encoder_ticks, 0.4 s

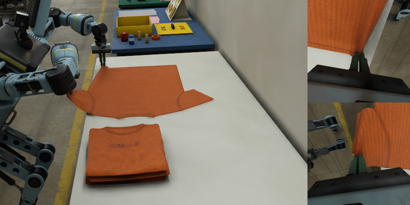R joints 139 29 -82 129 107 -93 12, 353 -79 876, 0 1 -100, 100 0 0, 3. L joints 5 115 28 108 109 -77 -61, 474 424 839, 1 0 -100, -100 1 -1, 5. Torso joints 249. Base. Camera 700 -1804 1584, 3 91 -41, 100 -5 -3
3627,2373,1119,3521,3266,985,2189,3,2107,3360,2362,3282,3285,1170,1349,5,249,0,0,2048

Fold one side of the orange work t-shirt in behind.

3639,2361,1140,3584,3297,996,2266,0,2194,3283,2324,3362,3244,1116,1384,7,249,0,0,2048
